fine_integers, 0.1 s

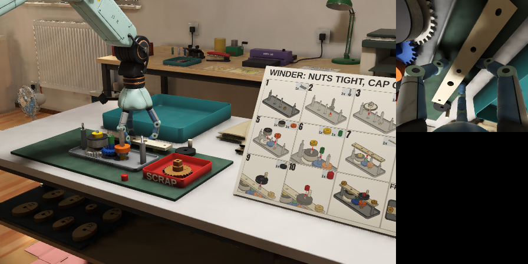R 599 7 29, -1 0 -100, 100 0 -1, 60, tips 0 -38 147, 33 19 147, -33 19 147. Base. Camera -369 -826 460, 80 52 -31, 54 -84 -1
59929,670,2925,-22174,-22186,46,5972,0,-3773,14681,3262,1912,14699,-3308,1880,14668,0,0,0

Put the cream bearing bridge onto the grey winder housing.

59943,662,2938,-22178,-22189,38,5000,0,-3273,14681,2762,1612,14699,-2808,1680,14668,-1,-2,0
